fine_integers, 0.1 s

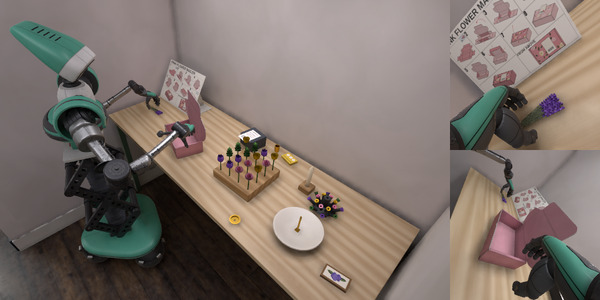R 468 -197 166, 19 16 -97, 31 93 22, 60, tips 15 9 124, 21 84 126, 4 85 125, -12 85 122, -28 87 110. L 411 453 41, 0 1 -100, -94 -35 0, 56, tips 15 -11 124, 21 -82 125, 4 -82 125, -12 -83 122, -27 -85 109. Base. Camera 201 -1302 1026, 31 70 -64, 91 -41 -1
46753,-19702,16647,4984,29204,2870,6036,1454,885,12394,2149,8380,12559,355,8461,12544,-1211,8502,12183,-2783,8666,10952,41061,45252,4102,-25701,17902,129,5602,1518,-1136,12422,2077,-8250,12527,435,-8226,12533,-1242,-8305,12165,-2707,-8474,10915,0,0,0

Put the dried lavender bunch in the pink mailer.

46765,-19709,16653,4984,29204,2866,5986,1463,846,12307,2146,8330,12518,358,8479,12547,-1208,8521,12184,-2784,8661,10954,41033,45161,2572,-25695,17896,128,5622,1522,-1173,12423,2081,-8263,12527,433,-8210,12529,-1244,-8288,12164,-2717,-8475,10914,-2,-1,-2
